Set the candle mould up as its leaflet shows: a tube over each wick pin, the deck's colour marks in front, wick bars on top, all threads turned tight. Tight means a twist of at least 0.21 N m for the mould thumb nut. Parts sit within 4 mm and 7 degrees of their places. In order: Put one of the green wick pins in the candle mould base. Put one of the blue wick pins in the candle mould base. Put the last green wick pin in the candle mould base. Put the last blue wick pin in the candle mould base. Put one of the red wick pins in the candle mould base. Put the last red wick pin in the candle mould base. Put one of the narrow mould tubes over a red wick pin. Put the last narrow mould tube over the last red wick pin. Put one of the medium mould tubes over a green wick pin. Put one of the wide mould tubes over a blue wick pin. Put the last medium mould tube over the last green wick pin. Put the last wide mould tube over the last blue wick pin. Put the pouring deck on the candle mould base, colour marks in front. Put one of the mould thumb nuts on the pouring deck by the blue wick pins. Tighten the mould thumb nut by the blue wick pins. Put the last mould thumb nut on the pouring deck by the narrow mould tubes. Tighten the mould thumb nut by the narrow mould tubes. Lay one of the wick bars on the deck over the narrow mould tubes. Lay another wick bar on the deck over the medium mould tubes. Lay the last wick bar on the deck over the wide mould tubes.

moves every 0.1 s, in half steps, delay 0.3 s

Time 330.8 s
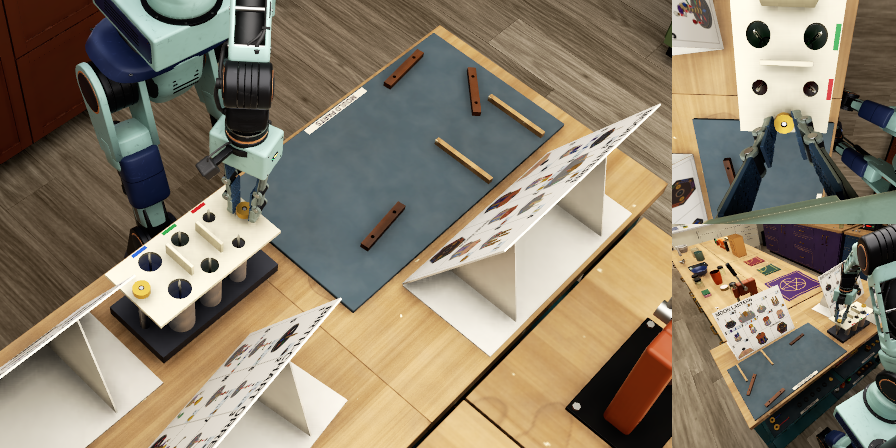C554 R496851510500600501419499558025e494736584

R500500500500604502500e538514509
R500500500498602502500
R500500500498600502500
R500500500500602500500
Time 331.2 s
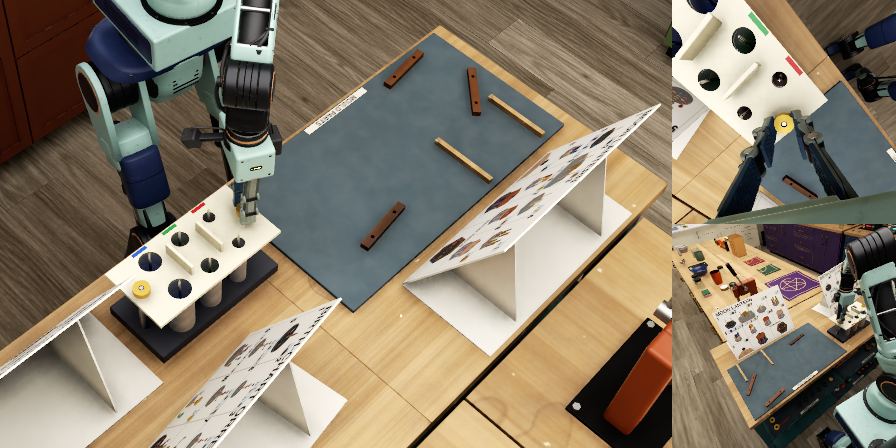C554 R496851510500600501485499599025e501739586

R500500500500604500500
R500500500498604502500
R500500500498602502500e544528507
R500500500500604502500
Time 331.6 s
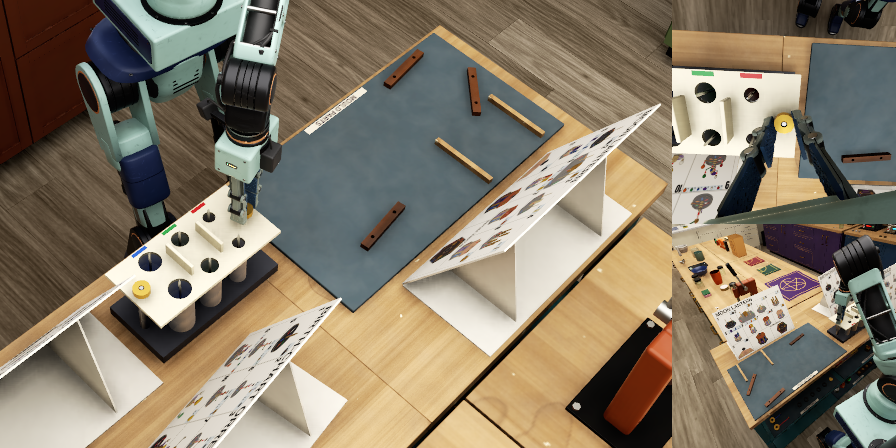C554 R496851510500600501558499581025e508743587

R500500500500602502500
R498500500500596502500e544538505
R498500500500560502500
R498500500500522502500
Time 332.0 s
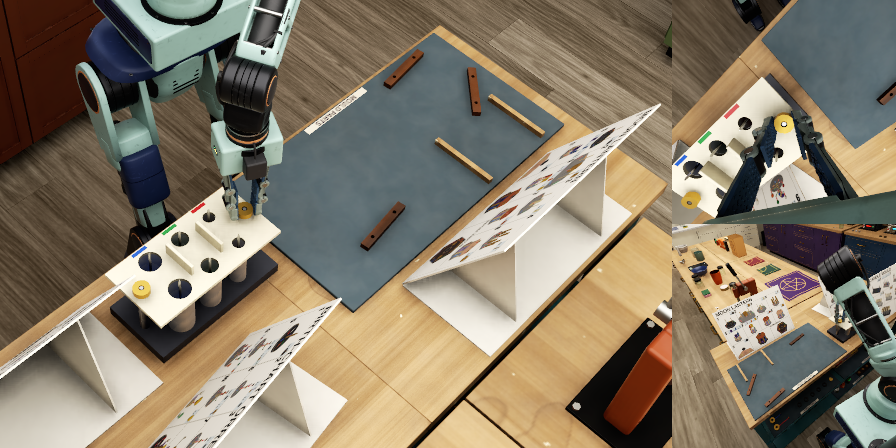C554 R497851510500600501599500517025e516749588

hold
hold
R498500500500498502511
hold
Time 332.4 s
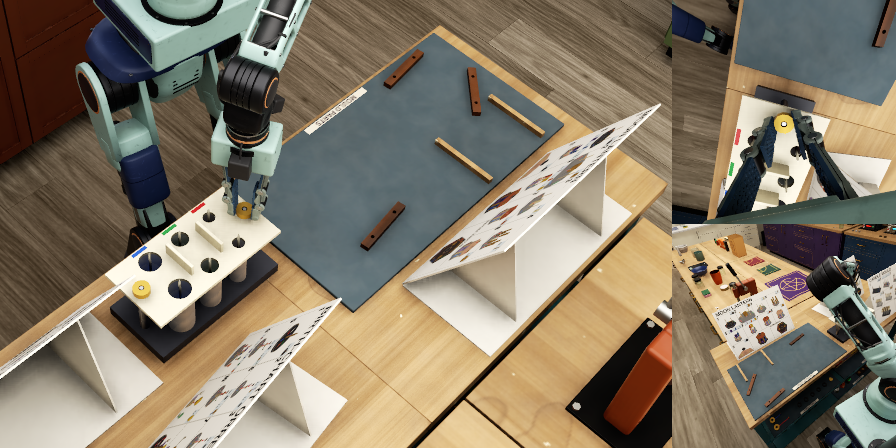C554 R497851510500600501598500480025e520752588

hold
R502500500500500500500
R502500500500492500500
R500500500500456500500
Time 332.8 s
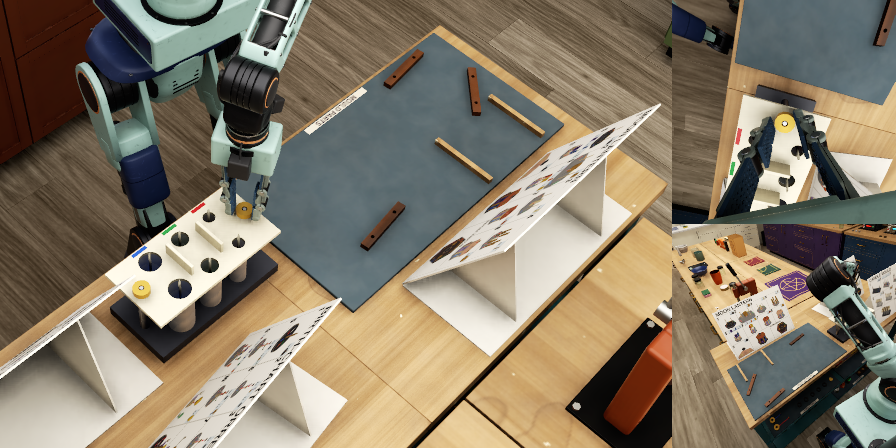C554 R496851510500600501598501480037e520752588

R500500500500416500500
R498498500500398498500e468472497
R500498500500392498500
R500500500500394500500
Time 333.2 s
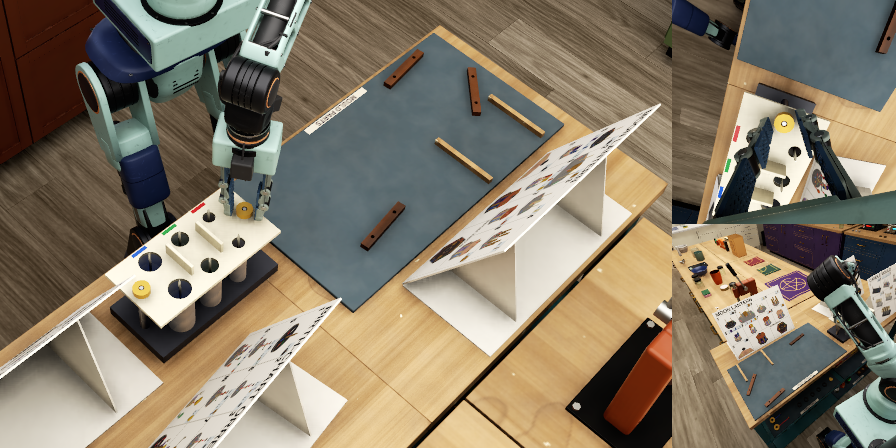C554 R497851510499600501600501503037e517749588

R500500500500394500500
R500500500502396500500
R500500500502396500500
R502500500500394500500
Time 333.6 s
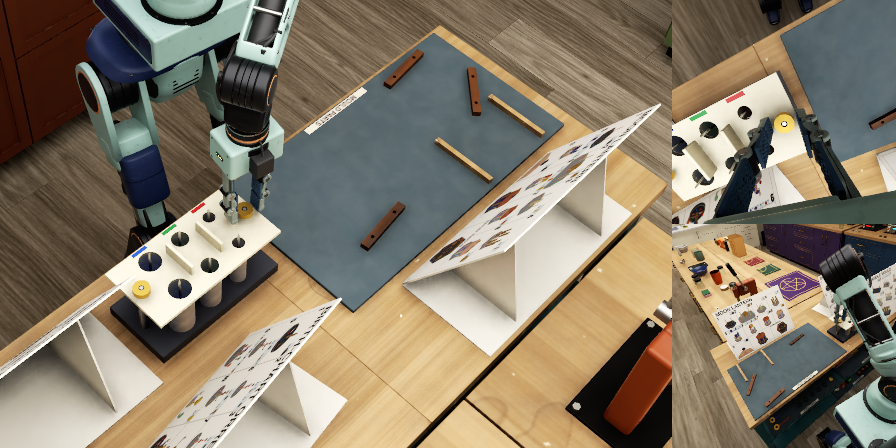C554 R496851510500600501567500575037e509743587

R500498500500394498500
R500498500500392498500
R500500498500392500500
R500500502500396500500
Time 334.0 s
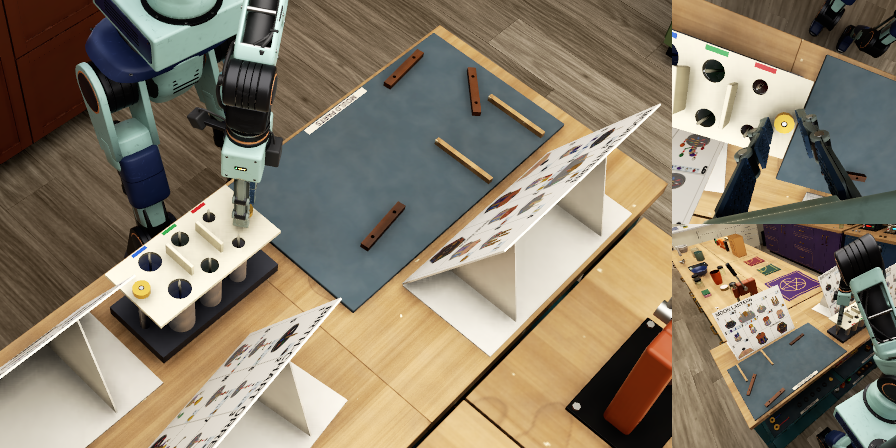C554 R497851510499600501493499600037e501739586

R502500500500396500500
R500500500502392500500
R500500500502394500500
R500500500500394498500e478494495
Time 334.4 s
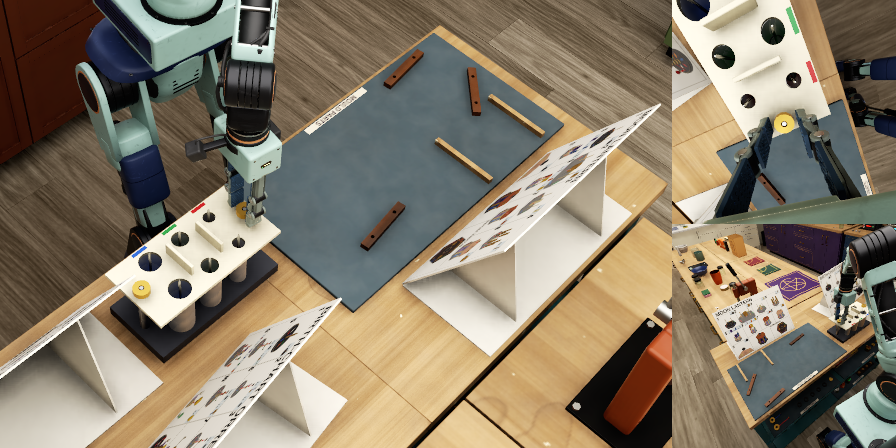C554 R497851510499600500423499564037e494736584

R500500500500394498500
R500500500500396500500
R500498500500394500500
R500500502500396500500
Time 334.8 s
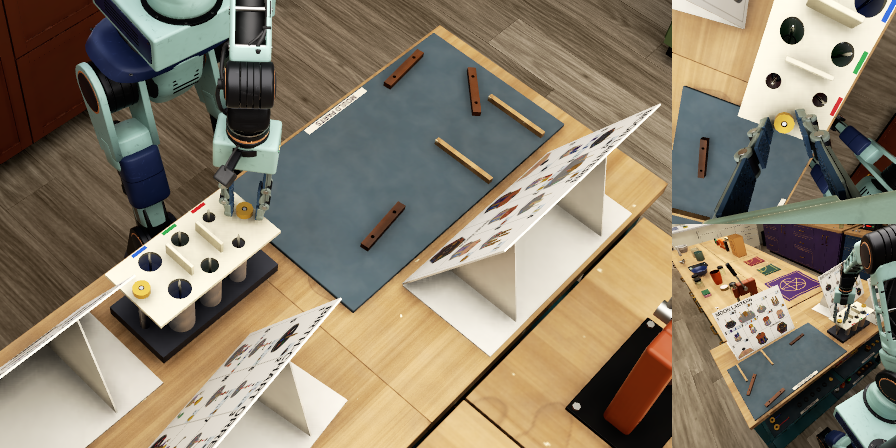C554 R496851510500600501401500489037e488735583

R500500500500394500500
R500500500502396500500
R500500500500394500500
R500500500500392498500
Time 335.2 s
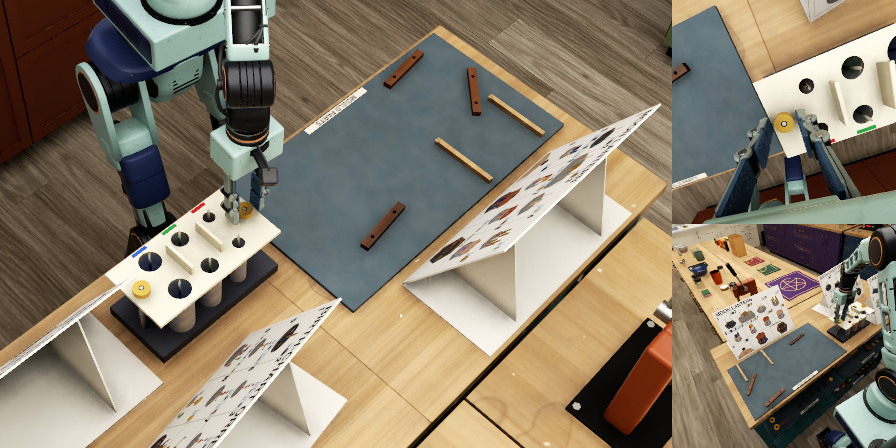C554 R496851510499600501439500420037e483734582

R500498500500402498500
R500500500500438500500
hold
R502500500500498500500
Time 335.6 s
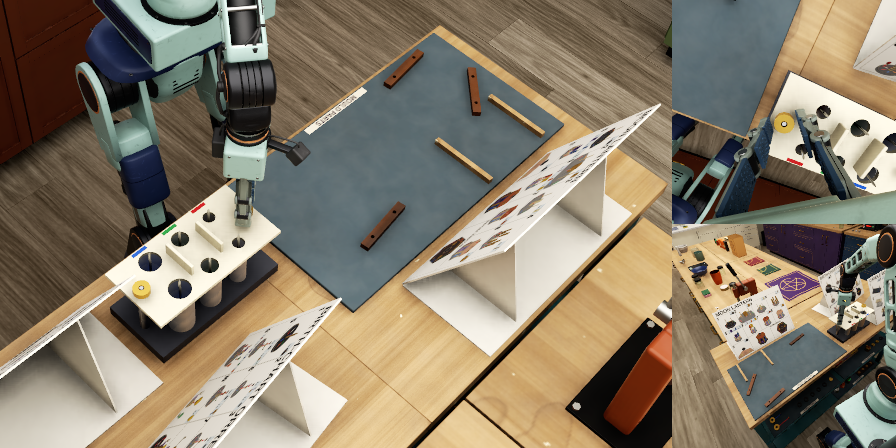C554 R496851510500600501515501401037e478733580

R500500500
R500500500500500500481
hold
hold
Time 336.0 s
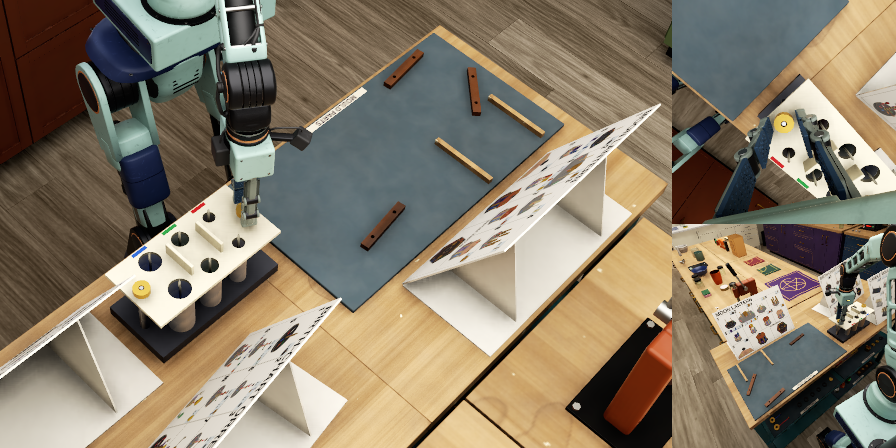C554 R496851510500600501532501405037e477733580

hold
hold
hold
R500500500500508500500
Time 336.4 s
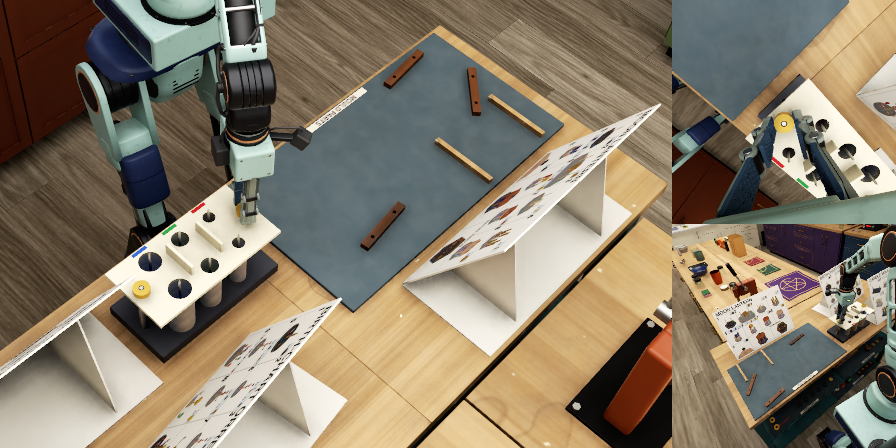C554 R496851510500600501533501405027e478733580

R500500500500546500500
R500500500500588500500
R500500500500606500500
R500500500500606500500e528504507
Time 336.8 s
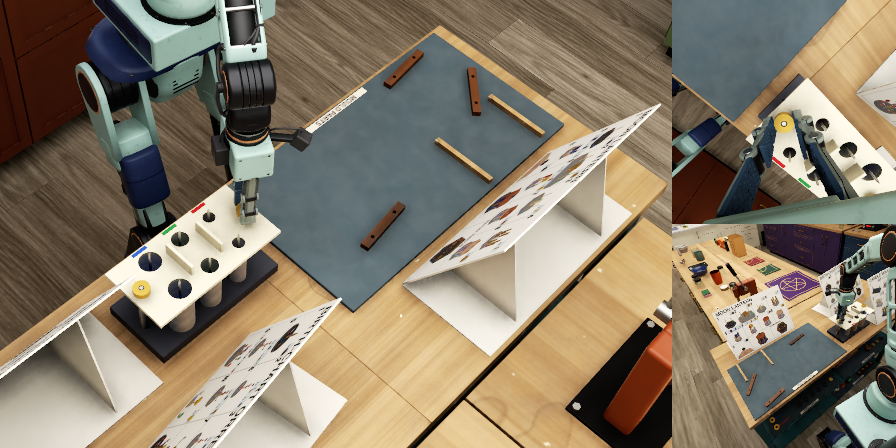C554 R496851510500600501519501402027e478733580

R500500500500608500500
R500500500500612502500
R500500500500610502500
R500500500500608500500
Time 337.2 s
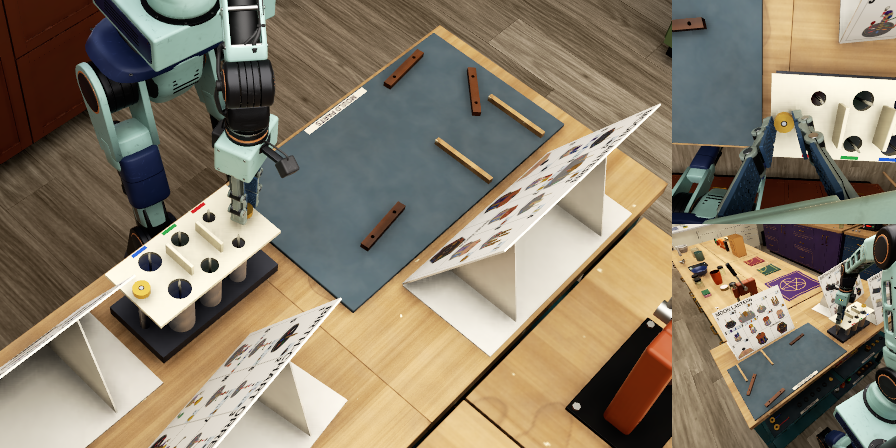C554 R496851510500600501442501419027e483734582

R500500500500610500500
R500500500500610500500
R500500500500610500500
R500500500500608502500
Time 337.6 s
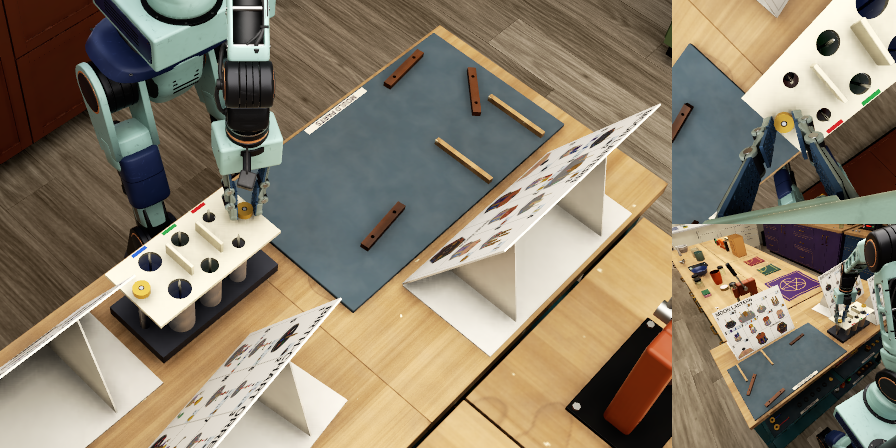C554 R496851510500600501401500489027e489735583

R500500500500610502500
R500500500500610500500e538512509
R500500500500610500500
R500500500500608502500
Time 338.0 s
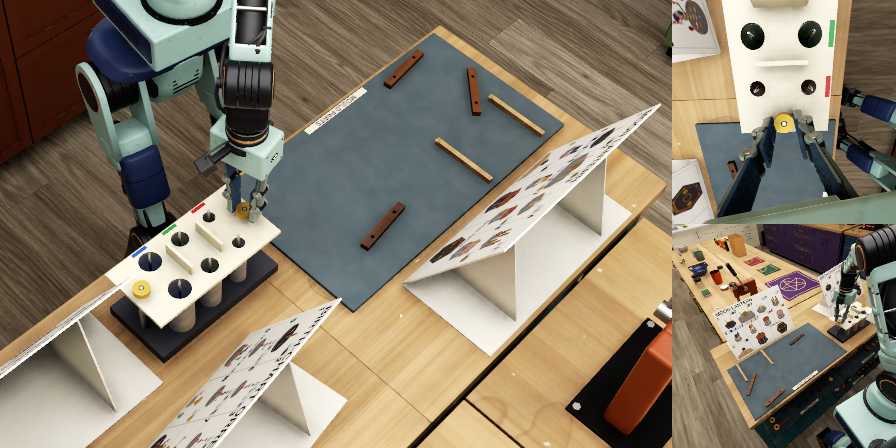C554 R496851510500600501424499565027e494737584

R500500500500610502500
R500500500500608502500
R500500500500608502500
R500500500500604502500
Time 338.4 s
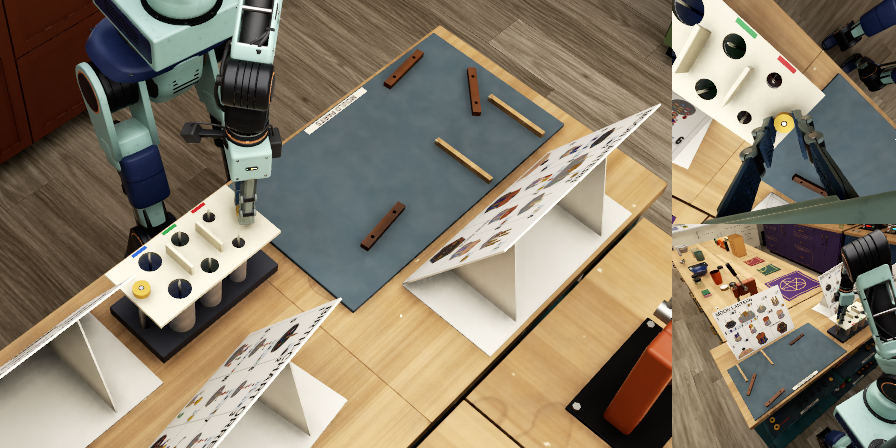C554 R496851510500600501497499600027e502740586

R500500500498590502500
R500500500498566502500
R498500500500546500500
R498500500500532500500
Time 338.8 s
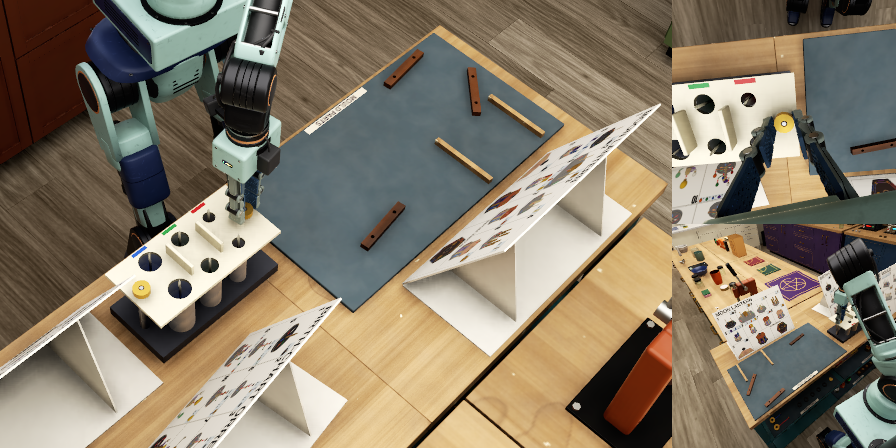C554 R497851510500600501566499575028e510744587

R500500500500516500500
hold
R500500500500500500500
hold
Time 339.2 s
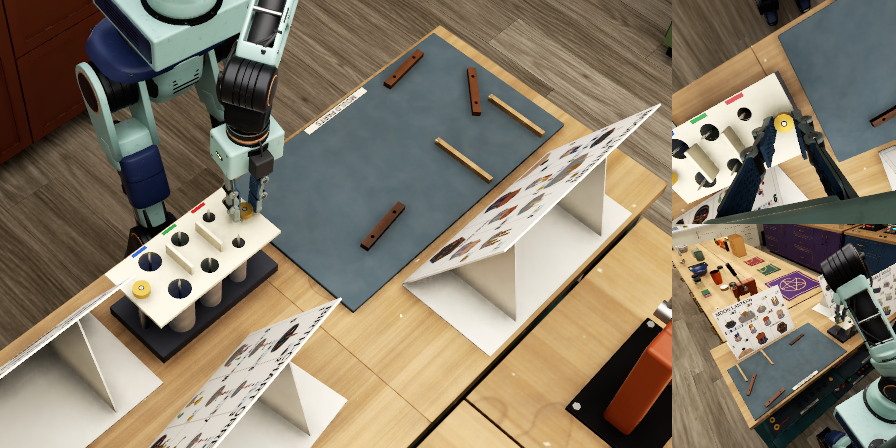C554 R497851510500600501583500556026e512745588

R500500500500504500500
R498500500500524500500
R498500500500546500500
R500500500500558502500e528522503
R500500498500558502500
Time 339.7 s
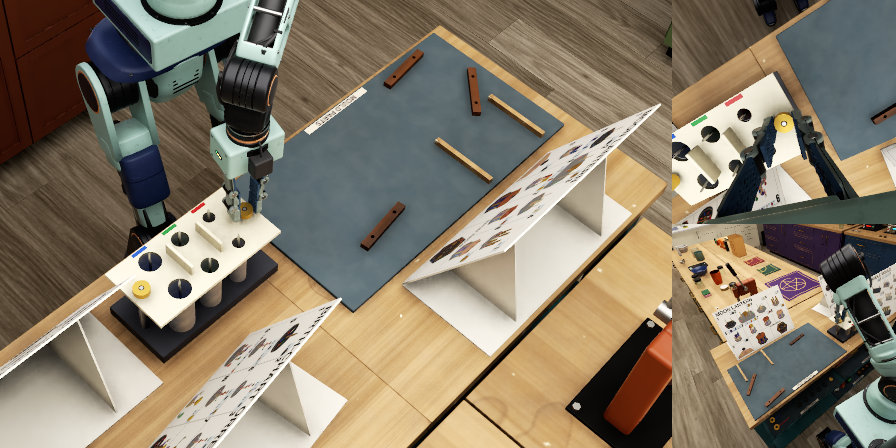C554 R497851510500600501585500552025e513746588

R500500498498538500500
hold
hold
R498500500502524502500
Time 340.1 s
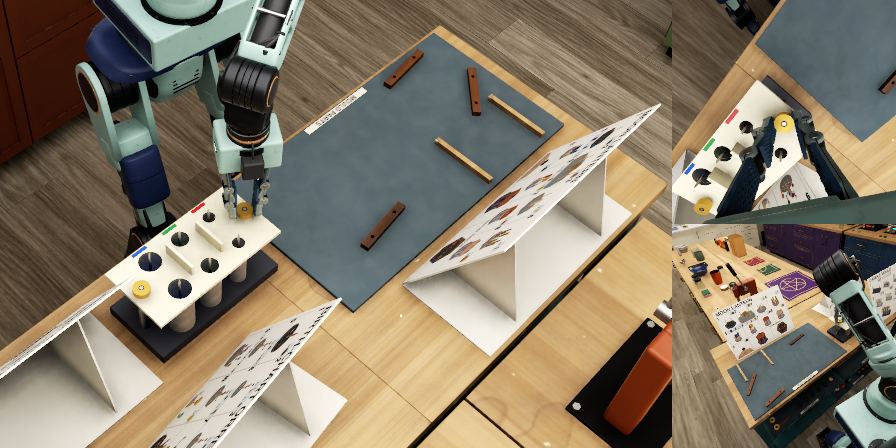C554 R497851510500600501599500516027e517749588

R498500500500542502500
R498500500500532502500
R498500500500512500500
hold
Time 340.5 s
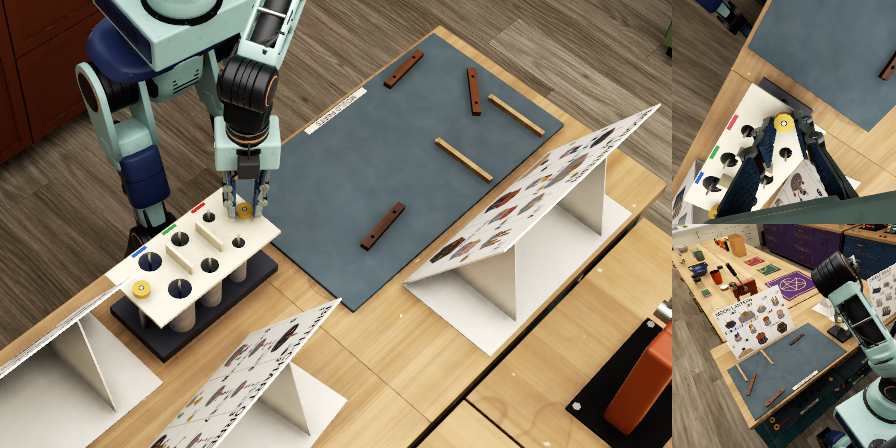C554 R497851510500600501600500503027e519751588

hold
R498500500500500500510
R498500500500500500509
hold
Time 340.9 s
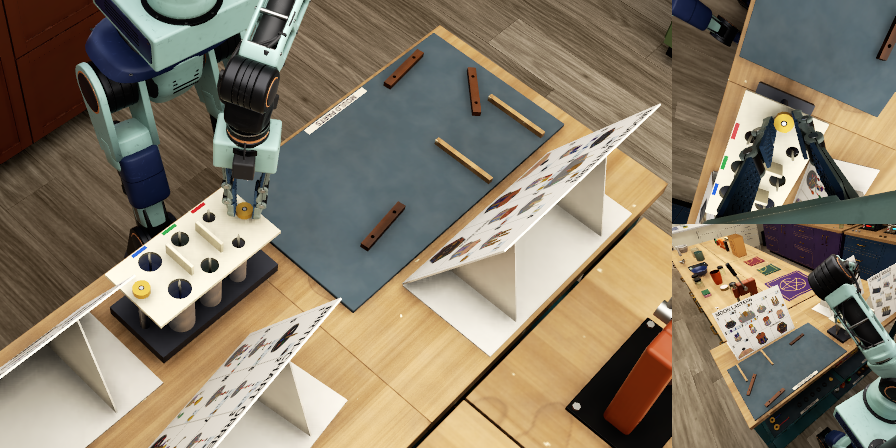C554 R497851510500600501600500493027e519751588

hold
R502502500500480500500
R502500500500442500500
R500500500500416500500
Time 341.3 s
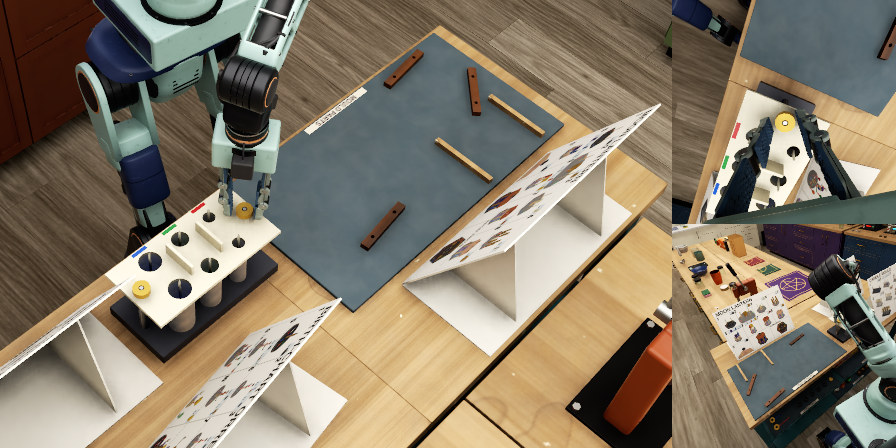C554 R496851510500600501600500493036e519751588

R500498500500408500500
R500500500500408500500
R500500500500406500500
R500500500502428500500
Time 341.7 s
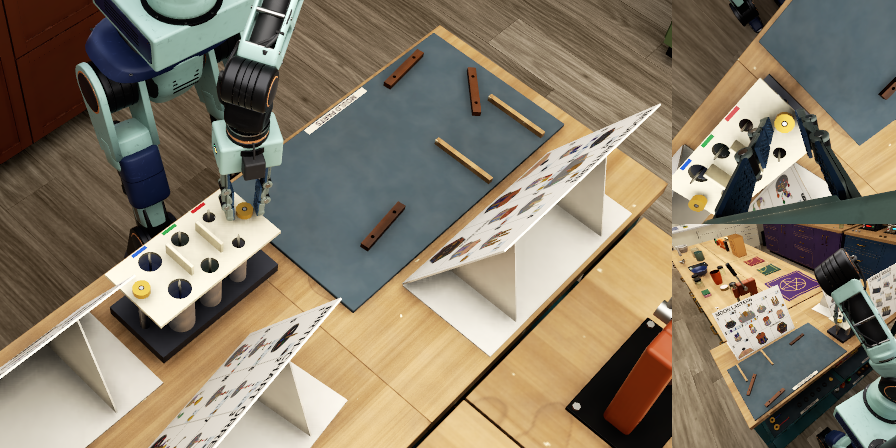C554 R496851510499600501589500546036e513746588

R502498500500466500500
hold
hold
hold
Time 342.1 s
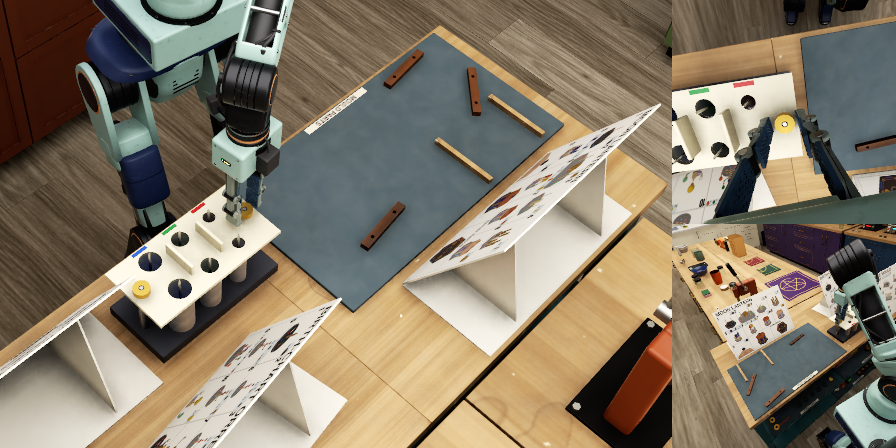C554 R496851510499600501556500583036e508743587

R498502500502500500481
hold
R500500500
hold
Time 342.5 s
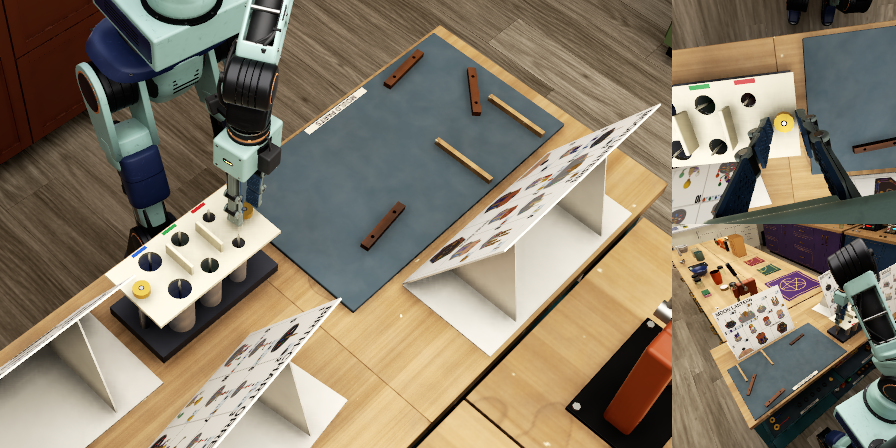C554 R496851510499600501555500583035e508743587

hold
hold
R500498498498514500500e510506502
R500500498498538500500
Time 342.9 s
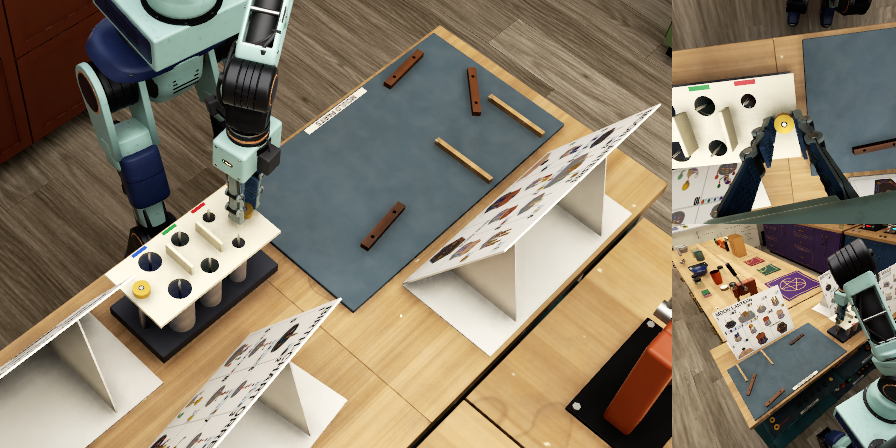C554 R496851510499600501555499583027e508743587

R500500500498556500500
R500500500500562500500
R500500500500548500500
R500500500500524500500
